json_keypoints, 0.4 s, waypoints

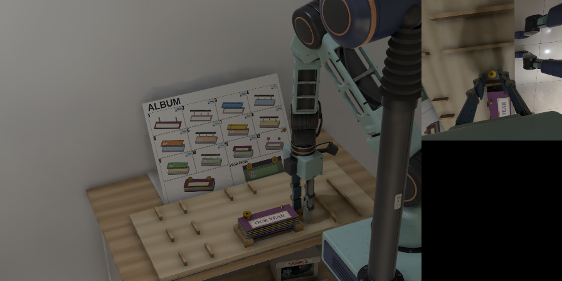R 406 50 54, -1 0 -100, -99 -16 1, 36. Base. Camera -927 765 1214, 80 -28 -53, -36 -93 -5
{"arm": {"points": [407.5, 50.4, 173.6, 434.0, 54.7, 53.3, 378.6, 45.5, 53.9]}, "base": [0.0, 0.0, 0.000]}

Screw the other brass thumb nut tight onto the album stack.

{"arm": {"points": [407.7, 50.5, 163.6, 425.0, 53.4, 43.4, 388.4, 47.4, 43.7]}, "base": [-0.2, -0.1, 0.000]}
